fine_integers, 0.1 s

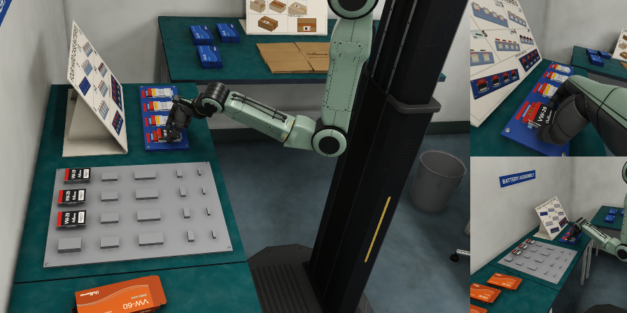R 471 -259 25, 43 -1 -90, -2 -100 1, 31, tips 20 21 149, 19 90 150, 8 53 80, -13 50 72. Base. Camera 628 1054 911, -23 -77 -59, -97 21 9
47081,-25898,2541,30532,-261,6917,3097,1969,2148,14851,1913,9048,15025,799,5263,8048,-1323,4976,7150,0,0,0

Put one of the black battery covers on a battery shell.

46915,-25899,2422,30542,-252,6767,1615,1987,2604,14821,1993,8562,14999,797,5264,8038,-1321,4926,7199,7,1,5
